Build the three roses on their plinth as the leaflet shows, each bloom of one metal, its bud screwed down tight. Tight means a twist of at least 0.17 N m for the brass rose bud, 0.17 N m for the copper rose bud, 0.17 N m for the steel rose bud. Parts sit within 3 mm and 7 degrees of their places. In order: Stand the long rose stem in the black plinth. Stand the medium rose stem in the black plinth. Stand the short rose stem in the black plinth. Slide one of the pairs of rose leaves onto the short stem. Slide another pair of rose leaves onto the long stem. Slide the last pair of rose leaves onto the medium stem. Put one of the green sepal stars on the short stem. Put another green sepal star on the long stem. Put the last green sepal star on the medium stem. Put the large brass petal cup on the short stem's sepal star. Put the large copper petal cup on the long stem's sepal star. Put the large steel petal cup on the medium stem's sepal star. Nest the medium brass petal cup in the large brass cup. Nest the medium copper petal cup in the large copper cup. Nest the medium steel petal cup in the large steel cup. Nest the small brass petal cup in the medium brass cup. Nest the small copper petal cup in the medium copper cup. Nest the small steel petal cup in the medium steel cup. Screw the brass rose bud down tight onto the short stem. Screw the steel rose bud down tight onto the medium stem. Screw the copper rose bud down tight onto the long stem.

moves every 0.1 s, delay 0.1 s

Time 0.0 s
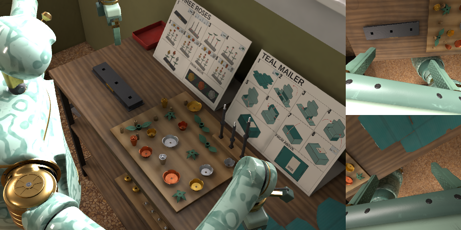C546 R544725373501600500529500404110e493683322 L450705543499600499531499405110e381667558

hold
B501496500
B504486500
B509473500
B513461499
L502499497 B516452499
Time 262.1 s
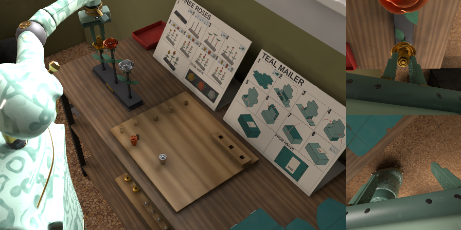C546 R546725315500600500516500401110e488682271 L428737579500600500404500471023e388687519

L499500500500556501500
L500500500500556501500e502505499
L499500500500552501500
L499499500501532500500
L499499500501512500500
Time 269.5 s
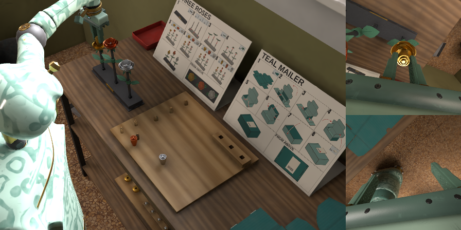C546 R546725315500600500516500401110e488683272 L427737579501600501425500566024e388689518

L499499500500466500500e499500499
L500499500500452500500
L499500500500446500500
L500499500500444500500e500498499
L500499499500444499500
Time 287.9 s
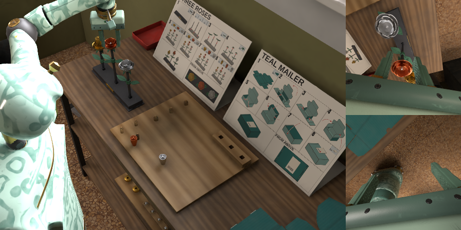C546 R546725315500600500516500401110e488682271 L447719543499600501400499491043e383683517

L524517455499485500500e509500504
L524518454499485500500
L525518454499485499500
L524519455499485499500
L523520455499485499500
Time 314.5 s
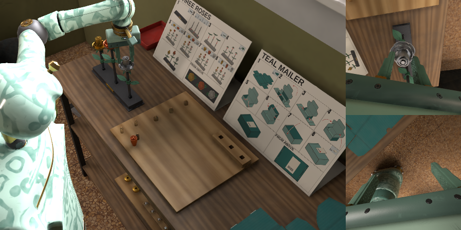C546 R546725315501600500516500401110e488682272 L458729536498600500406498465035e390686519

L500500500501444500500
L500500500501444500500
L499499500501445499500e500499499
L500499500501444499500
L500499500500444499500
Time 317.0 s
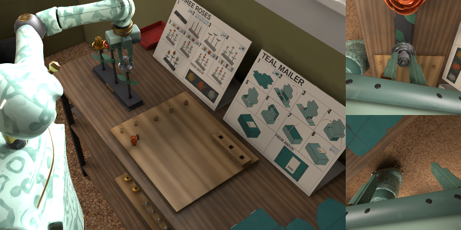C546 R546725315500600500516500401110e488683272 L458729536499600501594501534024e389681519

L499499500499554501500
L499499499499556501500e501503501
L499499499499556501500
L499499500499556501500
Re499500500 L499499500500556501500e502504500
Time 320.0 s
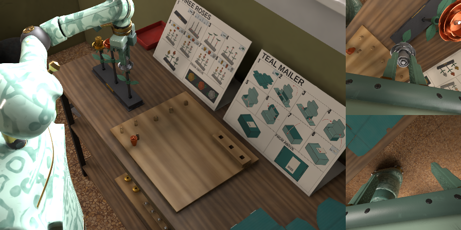C546 R546725315500600500516500401110e488682271 L458729537499600501531500595024e391692519

L500499499500492500500
L500500499500483500500
L499500500500467500500
L499500500501452500500e499498500
L500499500501445500500
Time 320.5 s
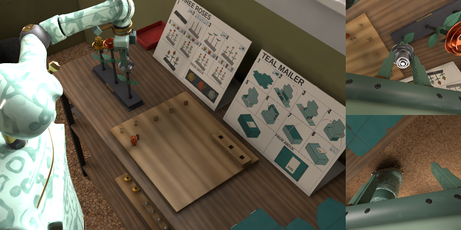C546 R546725315501600500516500401110e488682271 L458729536498600500494500600036e391690519

L500499500501445500500
L500500500501444500500
L500500500501444499500e499498500
L500499499501444499500
L499499499501445499500
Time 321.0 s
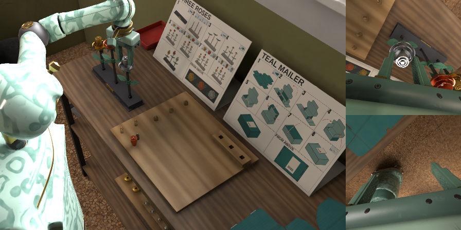C546 R546725315501600500516500401110e488682271 L458729536498600501411498545036e390688519

L499500500500445500500
L499500500500444499500e501497500
L500499500501444499500
L500499500501444500500
L500500499500444500500e501498500
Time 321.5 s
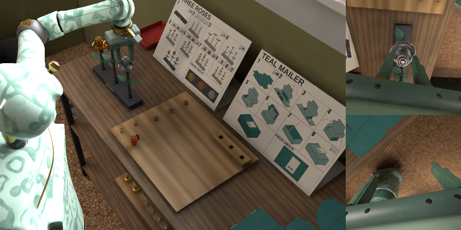C546 R546725315501600500516500401110e488682271 L458729536499600500416499446036e390686519

L500500500501445500500
L499500500501444500500
L499499500501445499500
L500499500501444499500e499498499
L500500500500444499500
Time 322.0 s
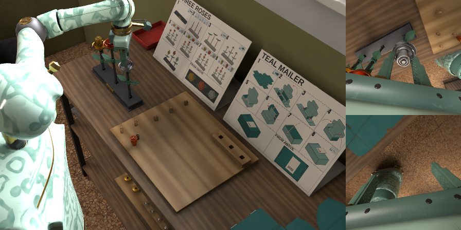C546 R546725315501600500516500401110e488682271 L458729536499600501505501400036e389684519

L500500500500445499500
L499499500501445500500e500498501
L499499499501444500500
L500500499500444499500
L500500500500444499500e500498501
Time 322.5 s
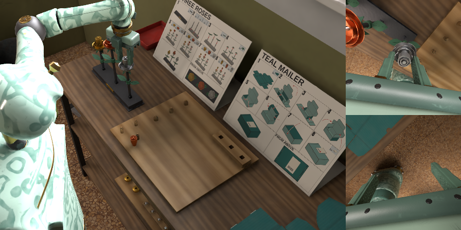C546 R546725315501600500516500401110e488682271 L458729536498600501589502454036e389683519

L500499500501448500500
L500499500501468500500
L500500500500489500500
hold
hold
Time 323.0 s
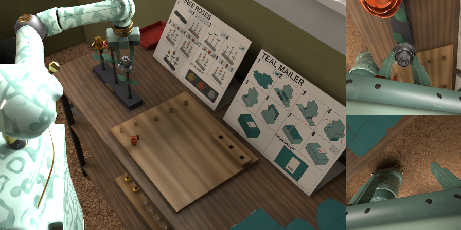C546 R546725315500600500516500401110e488682271 L458729536498600500599502513036e389682519

L499499500500508500465
L500499500500518500500
L500499500500533500500
Re500499500 L500499500499545500500e500505500
L500499500499551500500
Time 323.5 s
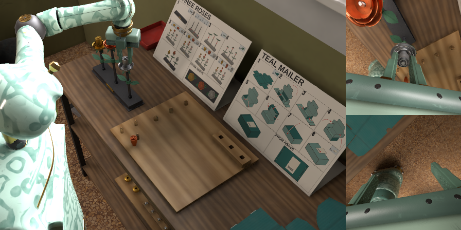C546 R546725315500600500516500401110e488682271 L458729537498600501597502477023e389682519

L500499500499552500500
L499499499499552500500
Re500499500 L499499499499552501500e501504500
L499499500499552501500
L499499500499551501500
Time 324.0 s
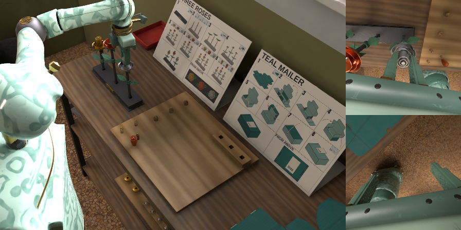C546 R546725315500600500516500401110e488682271 L458729536499600500536500407023e389684519

L499499499500552500500
Re500499500 L499499499500552500500e501505500
L499499500499552501500
L500499500499552501500
L500499500499552501500
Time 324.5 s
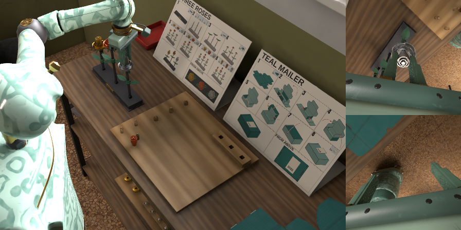C546 R546725315501600500516500401110e488681271 L458729537498600500443499418023e390685519

L499499499499551501500e501504499
L499500499499552501500
L499500499499552501500
L499500500498552501500e500504499
L499500500498551501500
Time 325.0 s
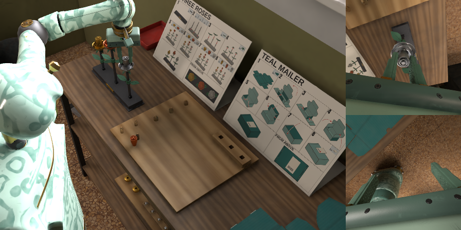C546 R546725315501600500516500401110e488681271 L458729536498600501400498500023e390686519

L499500500499552501500
L499500500500552501500e502504500
L499500500500552501500
L499500500499549501500
L499500500500531501500
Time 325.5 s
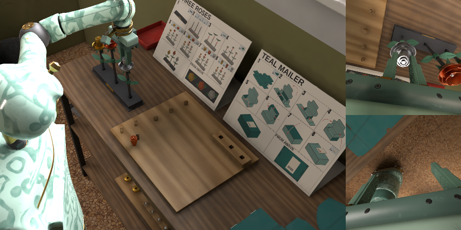C546 R546725315500600500516500401110e488682271 L458729536498600500442499581024e391689519

L499500500500512500500
hold
hold
L499500500500508500500
L499500500500517500500e502503500
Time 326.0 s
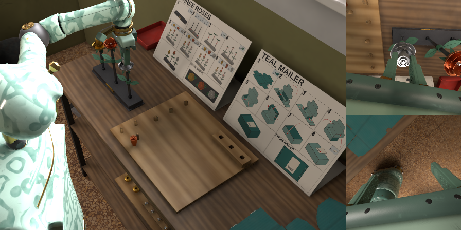C546 R546725315501600500516500401110e488682271 L458729536498600500459499591024e391689519

L499499501500527501500
L500499501500531501500
L500500500500521500500
hold
L499500500500502500500
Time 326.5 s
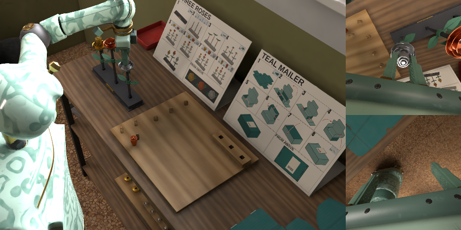C546 R546725315501600500516500401110e488681271 L458729536498600501497499600024e391690519

hold
hold
L499500500500505500500
L499500500500508500500e502503500
L499500500500510500500
L500500500500510500500
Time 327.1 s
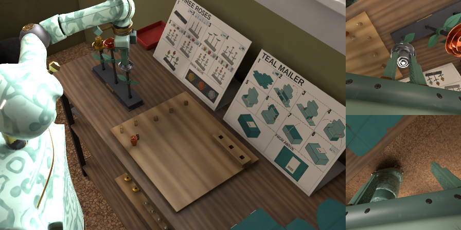C546 R546725315501600500516500401110e488681271 L458729536498600500503500600024e391690519

hold
hold
hold
L499500500501501500519
hold
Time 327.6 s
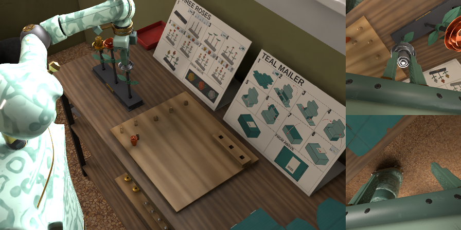C546 R546725315501600500516500401110e488681271 L458729536498600500511500599023e391691519

L499500501500501500500
L500499500
L500493500
L500483500
L501479496500497500500
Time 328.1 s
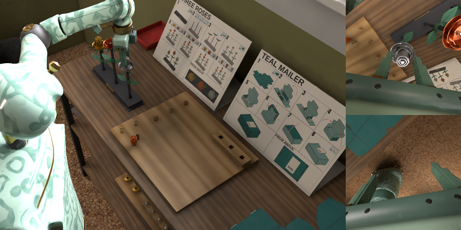C546 R546725315501600500516500401110e488681271 L458727537498600500512500599043e391690519

L502481490500490500500
L503486483500485500500
L505492477500483500500
L506497474500482500500
L507501473500482500500
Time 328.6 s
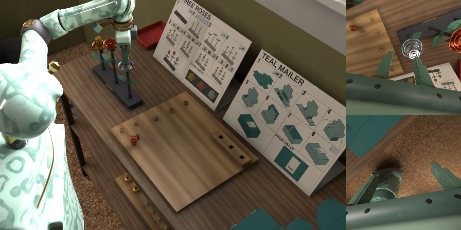C546 R546725315501600500516500401110e488681271 L460720529498600501490499599043e392686520

L507505473499482500500
L506508474499483499500
L506509474500483499500e504500500
L506510475500482500500e505500501
L506512475499482500500e506499501
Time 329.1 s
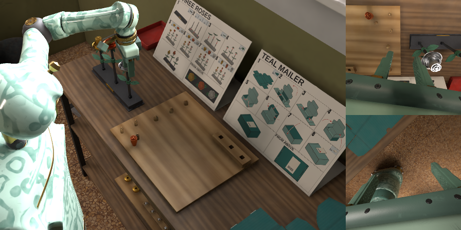C546 R546725315501600500516500401110e488681271 L464724514499600501457499590043e394685520

L506513476499482499500
L506514477500482499500
L506515477500482500500
L505515477500482500500
L505515478500483499500
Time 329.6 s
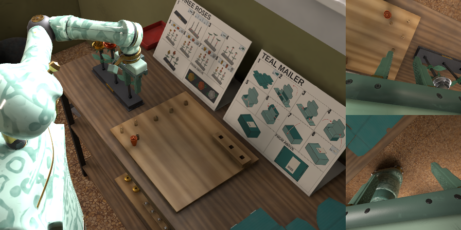C546 R546725315501600500516500401110e488681271 L467731501498600500429499571043e398683521

L505516478500483499500
L505517478499482499500
L505518479499482499500
L505518479500482500500
L505518480500483500500
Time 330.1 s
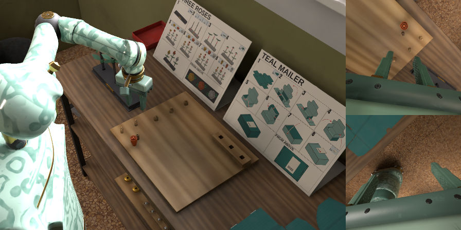C546 R546725315501600500516500401110e488681271 L470741490499600499410499543043e404681522

L505519480500483499500
L505519481500482499500
L505519481500482499500
L505520481500483499500
L505520481500483499500
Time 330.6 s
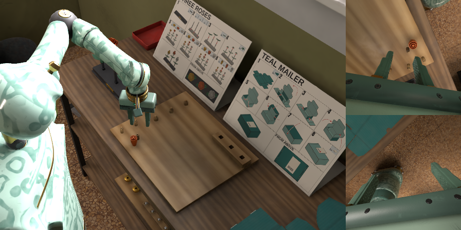C546 R546725315501600500516500401110e488681271 L473752479499600500401499511043e416679522

L504520482499482500500
L503518485499482500500
L502513489500486499500
L501506495
hold
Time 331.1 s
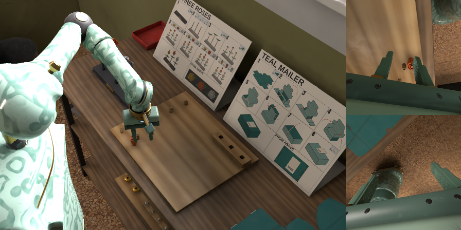C546 R546725315501600500516500401110e488681271 L474761471500600500402499482043e427680520

L500499500500500500500
hold
hold
B500500505
B500500518
B500500532
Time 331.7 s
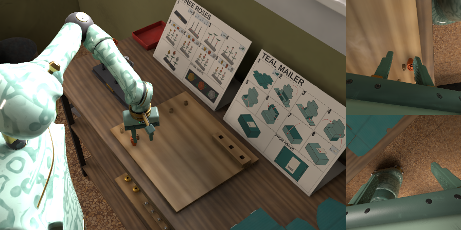C546 R546725316501600500517500401110e488681272 L474761472500600500402500482043e427680520

B500500536
B500500528
hold
hold
hold
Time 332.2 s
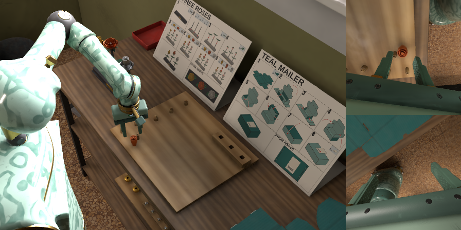C546 R552725331501600500526500403110e499681281 L465761478500600500404500472043e414680522

hold
hold
hold
hold
L500508501
